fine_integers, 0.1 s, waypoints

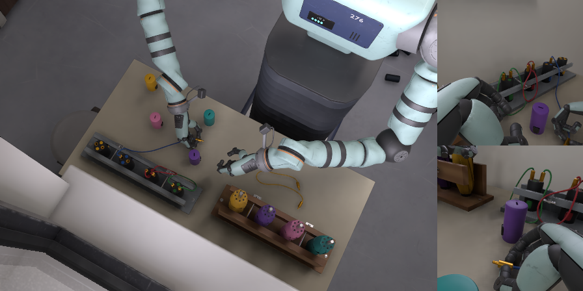R 418 -210 2, -7 60 -79, 99 12 0, 0, tips 15 29 90, 16 45 91, 5 37 55. L 451 -106 110, -18 -68 -71, -97 26 0, 8, tips 15 -25 90, 15 -54 91, 5 -36 62. Base. Camera 754 12 1312, -26 -12 -96, -48 88 2
41760,-21032,216,-17167,-19419,-5846,0,1543,2870,9024,1624,4549,9122,505,3672,5539,45144,-10586,10961,14890,-19402,6187,817,1466,-2460,9044,1458,-5436,9137,486,-3639,6169,0,0,0

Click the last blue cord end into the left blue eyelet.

43342,-22693,5010,-17066,-21224,-5487,0,1542,3071,8925,1624,4299,8971,505,3773,5404,45133,-10601,11015,14891,-19406,6188,858,1375,-2450,9083,1430,-5458,9220,478,-3653,6196,0,86,1
